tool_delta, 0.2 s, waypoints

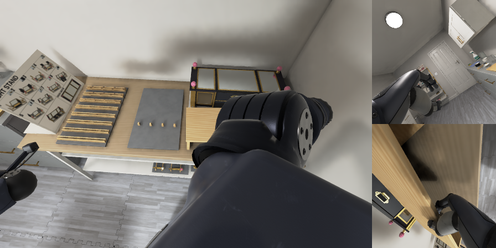R 222 725 433, -51 -23 83, -1 96 26, 6, tips 15 36 124, 23 57 125, 9 56 126, -10 43 55, -22 42 51. L -620 468 143, -74 67 6, 66 74 -6, 30, tips 15 -24 125, 24 -69 126, 6 -69 125, -10 -40 66, -21 -39 60. Base. Head -57 55. Camera 823, 0 82 57, 100 0 0

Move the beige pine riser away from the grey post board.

R498505499497500499494t498531485i498487495m496482490r500500500l500500500 L499500501500500500499t500500500i500500500m500500500r500500500l500500500 B500500500 E500500
